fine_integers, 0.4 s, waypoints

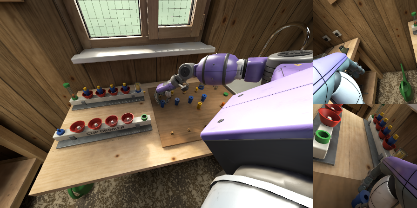R 455 -402 45, 0 0 -100, 85 53 0, 21, tips 15 28 125, 24 63 126, 6 64 126, -10 40 66. L 400 361 341, 0 0 -100, -100 0 0, 96, tips 15 12 123, 21 -106 124, 4 -106 125, -13 -107 122. Base. Head -44 44. Camera 146 -57 475, 52 -50 -70, -69 -72 0
45474,-40169,4526,-15260,-27443,58,2106,1511,2761,12505,2422,6315,12606,624,6420,12588,-1002,4031,6606,39952,36078,34065,22202,-22196,9,9600,1507,1200,12309,2108,-10567,12423,399,-10621,12530,-1252,-10689,12155,0,0,0,-7648,7686

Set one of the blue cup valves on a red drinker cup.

45474,-40174,4967,-15252,-27439,73,407,1629,4382,11932,2209,5514,12295,628,5453,12210,-1001,4033,6226,39962,36066,34037,22202,-22195,7,9600,1507,1200,12309,2107,-10566,12423,399,-10620,12530,-1252,-10689,12154,8,6,1,-7639,7685
